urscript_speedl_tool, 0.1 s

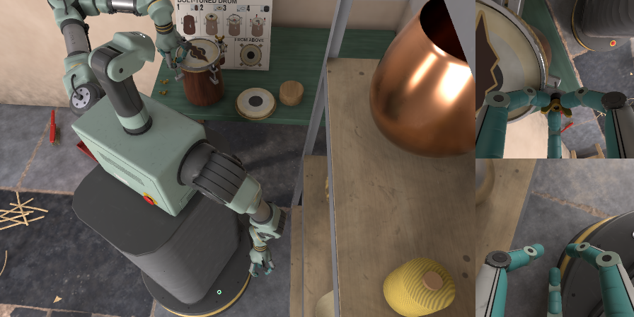R 36 1506 352, 1 91 -42, -94 15 30, 36, tips 0 -26 146, 22 13 147, -22 13 147. L -275 848 956, 0 100 0, -3 0 -100, 17, tips 0 17 132, 15 -7 133, -13 -8 133. Base. Camera 1839, -4 85 53, 100 4 0

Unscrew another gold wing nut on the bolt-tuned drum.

speedl(in_tool([0.000, 0.000, 0.000, 0.00, 0.00, 0.00]), a=5) # right
rq_move(191) # right
set_thumb([0.000, 0.000, 0.000]) # right
set_index([0.000, 0.000, 0.000]) # right
set_middle([0.000, 0.000, 0.000]) # right
speedl(in_tool([-0.008, -0.004, 0.007, -0.01, 0.00, -2.12]), a=5) # left
rq_move(255) # left
set_thumb([0.000, -0.022, -0.014]) # left
set_index([-0.042, 0.024, -0.034]) # left
set_middle([0.034, 0.023, -0.025]) # left
set_base([0.000, 0.000, 0.00])
